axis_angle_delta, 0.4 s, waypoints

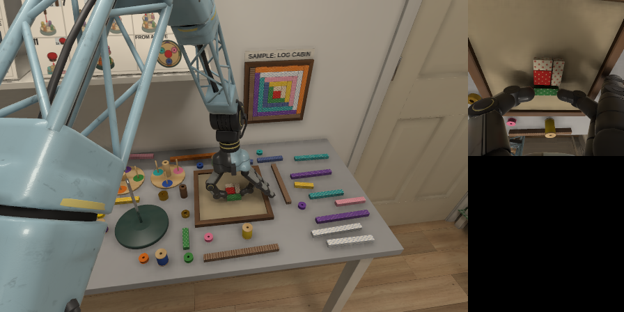R 678 -18 24, -14 -11 -98, 39 -92 5, 39, tips 0 -32 158, 30 114 166, 0 30 161, -30 119 162. Camera 92 -165 679, 75 19 -63, 25 -97 1

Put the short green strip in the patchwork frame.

position: 0.4 0.1 -0.1; rotation: 0.05 -0.99 0.12 0.1; gripper: 2.4; thumb: 0.0 0.2 -0.1; index: 0.0 0.4 -0.4; middle: 0.0 -0.3 -0.1; ring: 0.0 0.1 0.0
